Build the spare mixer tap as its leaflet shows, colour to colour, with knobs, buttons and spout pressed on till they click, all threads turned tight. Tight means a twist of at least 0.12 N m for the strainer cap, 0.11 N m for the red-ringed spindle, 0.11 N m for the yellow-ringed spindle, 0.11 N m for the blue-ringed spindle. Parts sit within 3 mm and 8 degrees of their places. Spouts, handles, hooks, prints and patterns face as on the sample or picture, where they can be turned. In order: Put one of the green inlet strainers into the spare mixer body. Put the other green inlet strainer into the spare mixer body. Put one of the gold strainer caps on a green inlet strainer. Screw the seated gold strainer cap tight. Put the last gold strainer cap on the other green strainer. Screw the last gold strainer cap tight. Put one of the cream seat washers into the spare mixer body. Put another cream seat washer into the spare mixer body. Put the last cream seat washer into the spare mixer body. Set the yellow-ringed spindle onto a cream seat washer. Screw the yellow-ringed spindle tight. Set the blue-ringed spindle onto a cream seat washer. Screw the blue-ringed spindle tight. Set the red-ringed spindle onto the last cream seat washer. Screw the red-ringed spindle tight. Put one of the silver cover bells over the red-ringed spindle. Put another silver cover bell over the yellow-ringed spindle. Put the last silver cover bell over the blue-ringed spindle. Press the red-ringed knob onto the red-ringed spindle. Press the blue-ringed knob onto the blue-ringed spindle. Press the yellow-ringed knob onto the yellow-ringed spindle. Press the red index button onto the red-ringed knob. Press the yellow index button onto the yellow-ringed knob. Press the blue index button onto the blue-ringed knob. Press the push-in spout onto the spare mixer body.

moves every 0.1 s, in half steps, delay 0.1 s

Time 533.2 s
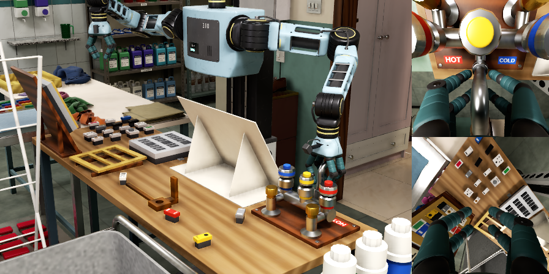C517 R396578773500600500599500484027t519478631i519522631m481522631r481478631e432555832 L583641597500600500441500581028t519522630i519478631m481484630r481516629e606554663

L500494502m500496501e501506504
L500484502
L500466500m500498501
L500450500
L500436500e504488514
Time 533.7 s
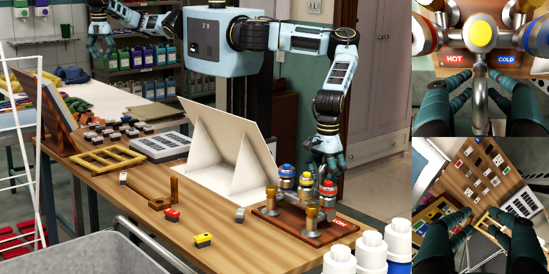C517 R396578773500600500599500484027t519478631i519522631m481522631r481478631e432555832 L583637597500600500441500581026t519521631i519478631m481479631r481521631e606554664

L500426502t500506500i500495500m500494500r500506500
L500418502t500517500i500483500m500483500r500517500
L496412502i500484500
L493406507e504482516
L488404514e505486520
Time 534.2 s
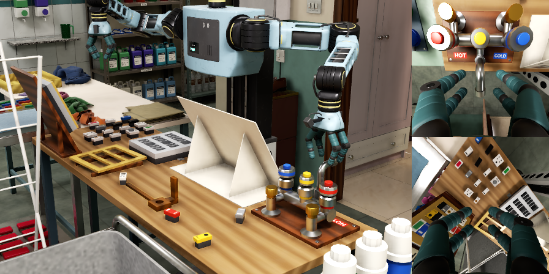C517 R397578773500600500599500484027t519478631i519522631m481522631r481478631e432555832 L582620597500600499441501581054t519536632i519466631m481466631r481534631e607550668

L487408524
L486418530
L492438531
L495458527
L498478518
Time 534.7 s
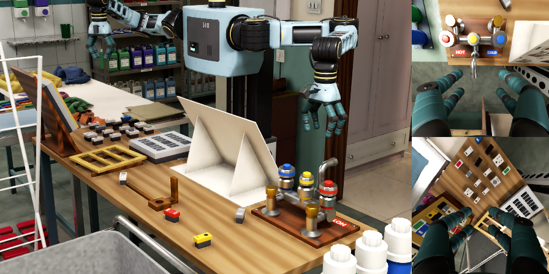C517 R396578773500600500599500484027t519478631i519522631m481522631r481478631e432555832 L580604602500600499441501581059t519538631i519462631m481462631r481537631e608546673

hold
hold
hold
hold
hold
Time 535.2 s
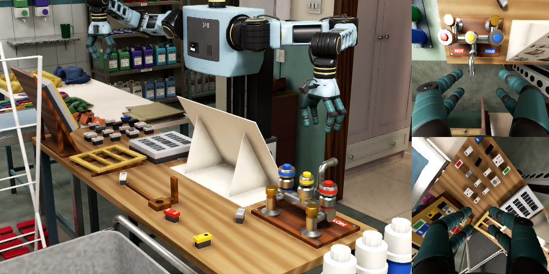C517 R396578773500600500599500484027t519478631i519522631m481522631r481478631e432555833 L580601604500600500441500581059t519538631i519462631m481462631r481537631e608546675

hold
hold
hold
hold
hold
